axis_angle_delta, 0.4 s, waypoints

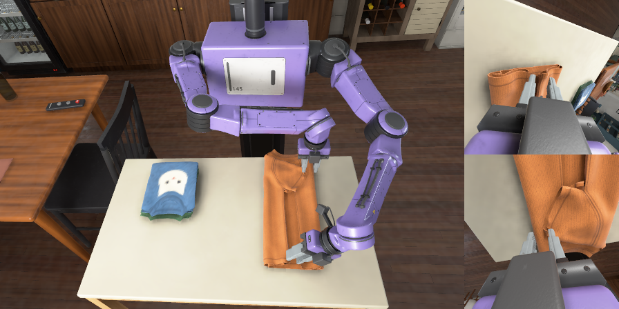R 319 197 44, 0 -2 -100, 6 -100 2, 28. L 633 152 38, 4 -61 -79, 4 -79 61, 26. Base. Camera 981 100 894, -63 -16 -76, -14 99 -9

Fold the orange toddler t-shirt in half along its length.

right position: 2.4 -2.4 4.9; rotation: 0.99 0.16 0.00 1.3
left position: -0.7 2.8 4.6; rotation: 1.00 0.06 0.01 24.1
